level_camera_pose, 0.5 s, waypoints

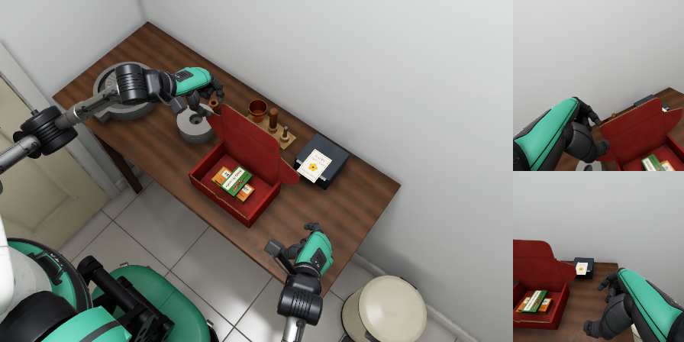R 87 837 246, -33 82 46, 80 -1 59, 40, tips 15 9 125, 15 85 126, 6 44 74, -10 40 66, -22 39 60. L -100 748 537, 31 95 -1, -61 19 -77, 16, tips 15 -25 124, 15 -69 126, 6 -43 75, -10 -40 67, -21 -39 60. Base. Camera 1882, 0 90 44, 100 0 0
R522709312467582546580499559040t500500500i500500500m500500500r500500500l500500500 L475687384531595499439519423016t500500500i500500500m500500500r500500500l500500500 B500500500

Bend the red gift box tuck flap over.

L493688378530594515440531426016r500500499
